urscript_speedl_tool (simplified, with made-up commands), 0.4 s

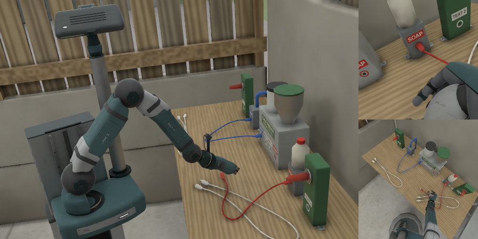R 129 854 1327, 29 57 77, 79 31 -53, 13, tips 15 27 124, 15 67 125, 7 43 74. Base. Camera 1780, -5 42 91, 99 11 0

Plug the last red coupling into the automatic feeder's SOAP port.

speedl(in_tool([-0.039, -0.086, 0.016, 0.04, -0.20, -0.66]), a=5)
rq_move(221)
set_thumb([0.000, 0.000, 0.000])
set_index([0.000, 0.000, 0.000])
set_middle([0.000, 0.000, 0.000])
set_base([0.000, 0.000, 0.000])
